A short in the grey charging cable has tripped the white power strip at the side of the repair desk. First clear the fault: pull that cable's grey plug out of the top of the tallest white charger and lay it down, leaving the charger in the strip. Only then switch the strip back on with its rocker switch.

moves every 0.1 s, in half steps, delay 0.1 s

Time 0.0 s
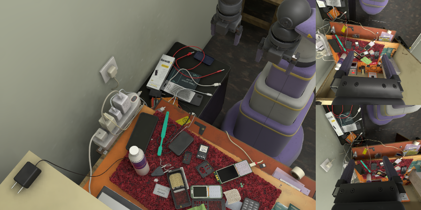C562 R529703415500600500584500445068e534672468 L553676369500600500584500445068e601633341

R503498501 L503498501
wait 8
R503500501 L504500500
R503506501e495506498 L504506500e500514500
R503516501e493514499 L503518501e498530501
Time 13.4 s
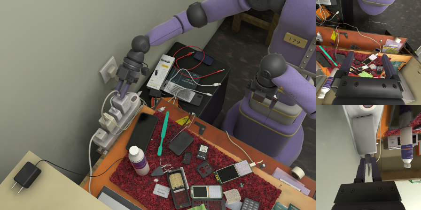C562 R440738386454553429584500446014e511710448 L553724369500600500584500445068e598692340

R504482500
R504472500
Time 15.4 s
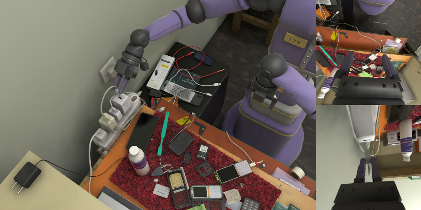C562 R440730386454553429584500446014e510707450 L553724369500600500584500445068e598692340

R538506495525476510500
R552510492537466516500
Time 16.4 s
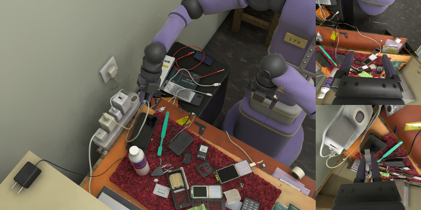C562 R463745382474587458589539525014e507703450 L553724369500600500584500445068e598692340

R538564499545458518500
R527556500533470513500
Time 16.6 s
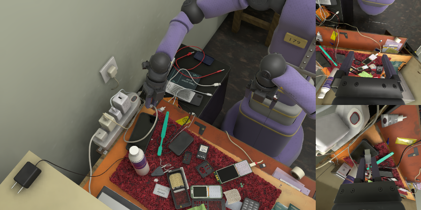C562 R467752382473592470580538546014e507705446 L553724369500600500584500445068e598692340

R518544500519484506500
R510530502508494503500
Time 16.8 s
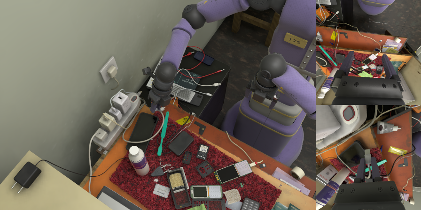C562 R470760382472594480570534562014e508708441 L553724369500600500584500445068e598692340

R504518503501498502513
R503508501
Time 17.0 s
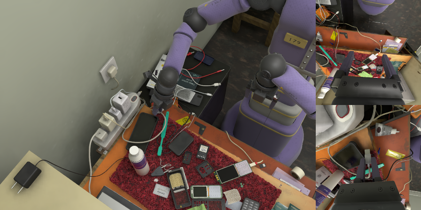C562 R471763382471594482569533564014e509708441 L553724369500600500584500445068e598692340

hold
hold
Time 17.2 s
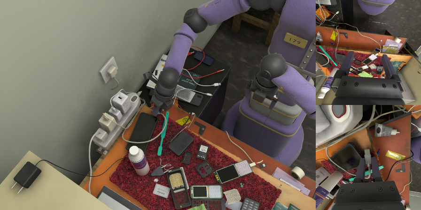C562 R471764382471594481569534564027e509709441 L553724369500600500584500445068e598692340

hold
hold
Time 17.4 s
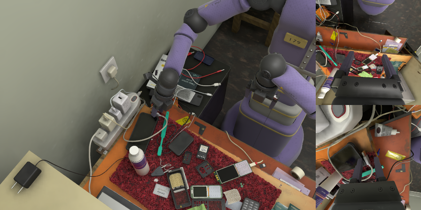C562 R471764382471594481569534564027e509709441 L553724369500600500584500445068e598692340

hold
hold
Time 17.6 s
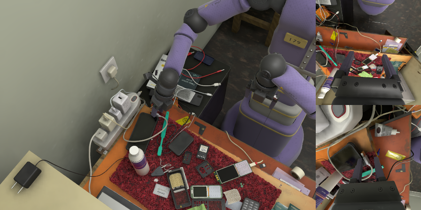C562 R471764382471594481569534564027e509709441 L553724369500600500584500445068e598692340

hold
hold
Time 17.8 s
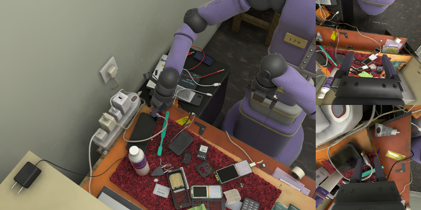C562 R471764382471594481569534564027e509709441 L553724369500600500584500445068e598692340

hold
hold
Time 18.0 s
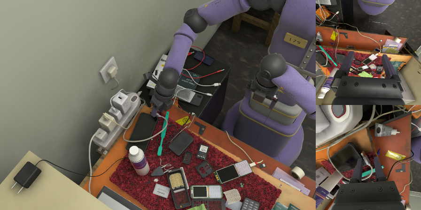C562 R471764382471594481569534564027e509709441 L553724369500600500584500445068e598692340

hold
hold
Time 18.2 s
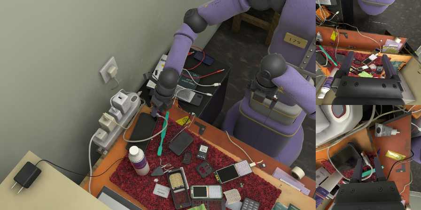C562 R471764382471594481569534564027e509709441 L553724369500600500584500445068e598692340

hold
hold
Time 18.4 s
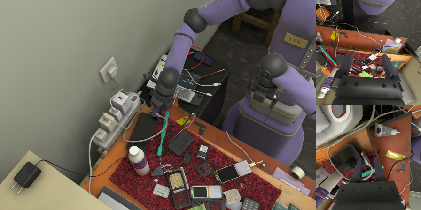C562 R471764382471594481569534564027e509709441 L553724369500600500584500445068e598692340

hold
hold
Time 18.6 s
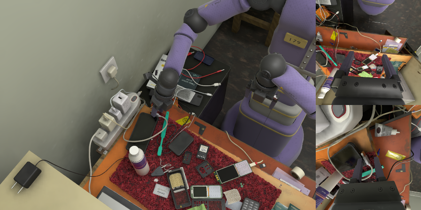C562 R471764382471594481569534564027e509709441 L553724369500600500584500445068e598692340

hold
hold
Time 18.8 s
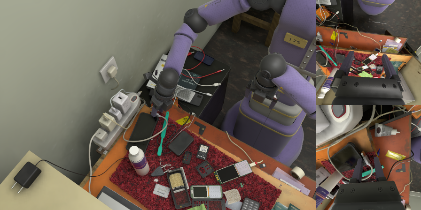C562 R471764382471594481569534564027e509709441 L553724369500600500584500445068e598692340

hold
hold
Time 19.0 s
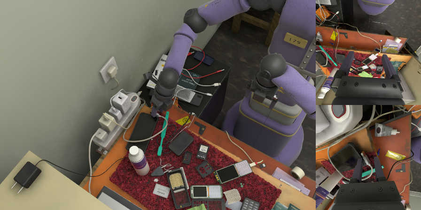C562 R471764382471594481569534564027e509709441 L553724369500600500584500445068e598692340

hold
hold
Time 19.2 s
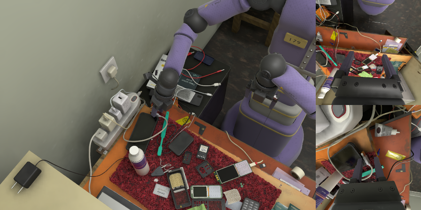C562 R471764382471594481569534564027e509709441 L553724369500600500584500445068e598692340

hold
hold
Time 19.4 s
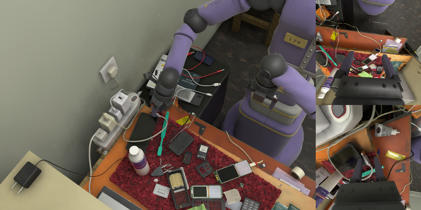C562 R471764382471594481569534564027e509709441 L553724369500600500584500445068e598692340

R497478504500498500500
R493460508498494501473
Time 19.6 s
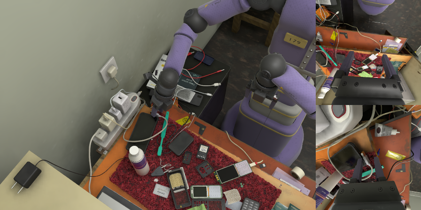C562 R471764382471594481569534564027e509708441 L553724369500600500584500445068e598692340

R483450515495488503500
R467448523490484503500
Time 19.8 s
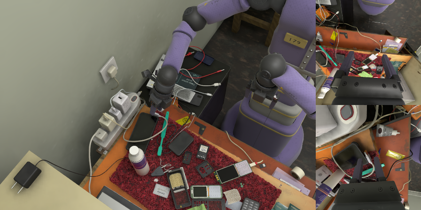C562 R470760383471594480567534566027e508707442 L553724369500600500584500445068e598692340

R450462534488480503500
R439482543488478503500
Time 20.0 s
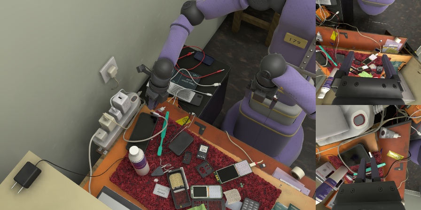C562 R464754386472592473561538569000e506701448 L553724369500600500584500445068e598692340

R433492546487478504500
R439498543487478506500
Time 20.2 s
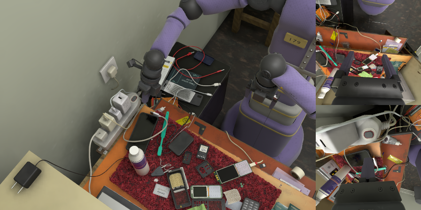C562 R459753390473591469556541572000e506700449 L553724369500600500584500445068e598692340

R465516528494486505500
R490532512
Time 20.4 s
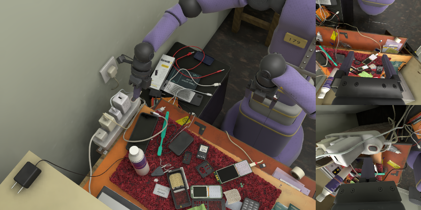C562 R450753395475588461548547574000e505700449 L553724369500600500584500445068e598692340

R503530501
R504520500500500500500
